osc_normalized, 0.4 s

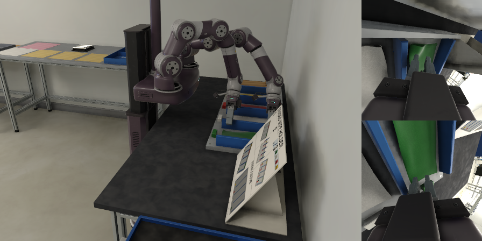R 346 -111 916, 0 -59 -81, -1 -81 59, 18. L 539 -110 917, 1 -59 -80, -1 -80 59, 18. Base. Camera 455 -1453 1567, -23 87 -44, 97 26 0

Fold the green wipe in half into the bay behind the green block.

[0.000, 0.161, 0.214, 0.001, 0.011, 0.005, 0.44, -0.006, 0.156, 0.217, -0.001, -0.002, 0.006, 0.45, 0.000, 0.000, 0.000]
